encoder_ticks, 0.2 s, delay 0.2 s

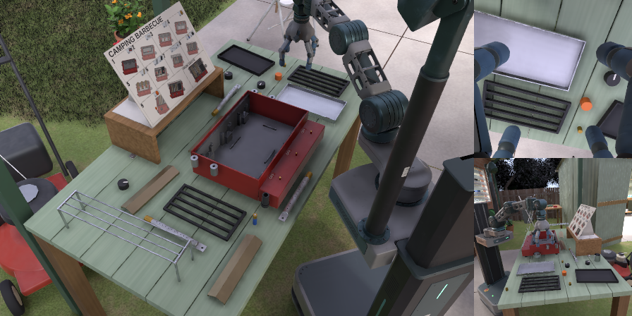R joints -2 -5 54 39 1 88 -7, 740 64 225, -1 0 -100, 98 22 -1, 127, tips 0 -73 158, 73 0 158, 0 73 158, -73 0 158. Torso joints 585. Base. Camera -599 712 1167, 67 -19 -72, -29 -96 -1
2025,1996,2657,2493,2054,3048,1972,127,0,-73,158,73,0,158,0,73,158,-73,0,158,585,0,0,2048

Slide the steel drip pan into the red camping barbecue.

2082,1997,2527,2854,2045,2814,2080,130,0,-75,158,75,0,157,0,75,157,-75,0,157,585,0,0,2048
